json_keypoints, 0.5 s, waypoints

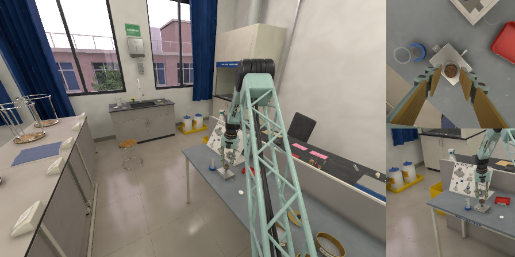R 723 -499 117, 1 1 -100, -78 -63 -1, 47. Camera 61 166 829, 80 -44 -41, -48 -88 0
{"arm": {"points": [722.0, -499.8, 237.3, 748.7, -478.0, 117.6, 696.7, -520.1, 117.0]}}

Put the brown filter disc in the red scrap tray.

{"arm": {"points": [722.2, -499.6, 235.3, 737.0, -487.6, 115.4, 708.2, -510.8, 115.2]}}
